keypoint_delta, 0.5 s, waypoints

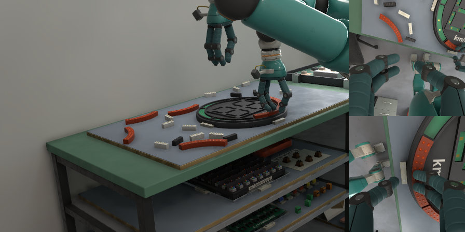R 275 400 1408, 4 100 -6, -63 7 77, 22, tips 0 -22 146, 12 18 145, -12 17 145. L 112 212 1262, 0 100 0, 62 0 78, 24, tips 0 21 145, 12 -20 146, -12 -20 146. Base. Camera 463, -2 27 96, 100 9 0

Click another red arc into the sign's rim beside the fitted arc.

R517482542484502515515499484t500510497i500496500m500496500 L499500500497500497503500504t500500500i500500500m500500500 B500500500
